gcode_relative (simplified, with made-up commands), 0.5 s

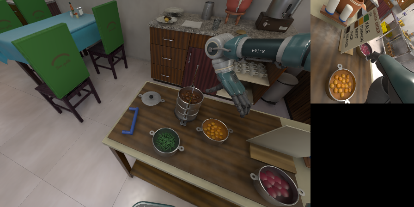R 510 -231 207, -8 8 -99, -66 -75 -1, 96, tips 15 -33 110, 21 126 111, 4 127 112, -13 126 108, -30 122 87. Base. Head 7 49. Camera 131 6 601, 65 8 -75, 12 -99 0

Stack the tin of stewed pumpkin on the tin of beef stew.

G91 G1 X-22.4 Y-10.5 Z-91.0 A0.5 B0.5 C-17.5 S96.0
